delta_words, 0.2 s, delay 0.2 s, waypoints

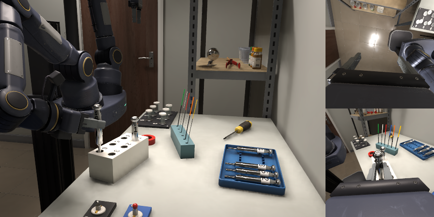R -169 215 679, 59 34 73, 78 0 -63, 18. L -150 -95 1663, 0 100 0, -13 0 -99, 110. Base. Camera 362, 0 25 97, 100 0 0

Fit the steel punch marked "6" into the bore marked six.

R left 1 down 22 near 1 tipaway 0 close 18 L right 1 B500500500
